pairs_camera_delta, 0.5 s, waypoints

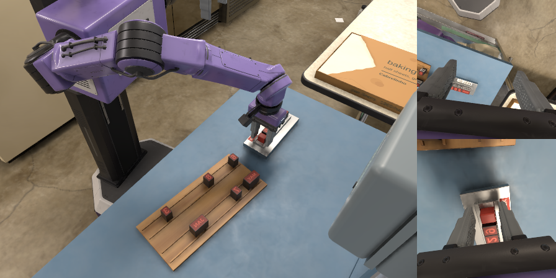R 159 -6 951, 0 64 77, -78 -48 40, 40. L 17 -384 929, 0 64 76, 47 -68 57, 94. Camera 773, 0 -64 -76

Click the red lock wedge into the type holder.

R: position x=-1 y=-21 z=-25 rotation rx=+0.1 ry=-0.1 rz=+0.1 | L: position x=+0 y=+0 z=+0
